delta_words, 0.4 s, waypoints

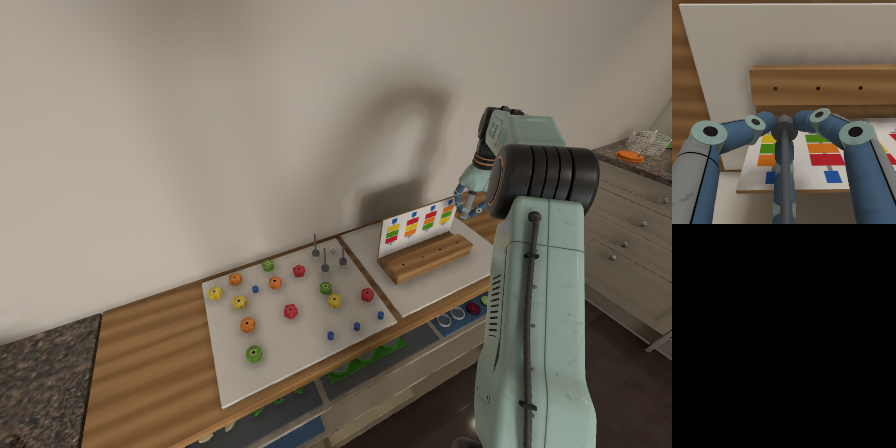R 375 485 642, -1 100 -1, -100 -1 6, 19, tips 0 -17 146, 16 9 146, -15 9 146. Base. Head -27 39. Camera 662, 0 64 77, 100 0 0

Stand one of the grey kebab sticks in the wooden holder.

R right 8 down 68 away 8 tipaway 0 close 15t500508496i489494494m510494495 B500500500
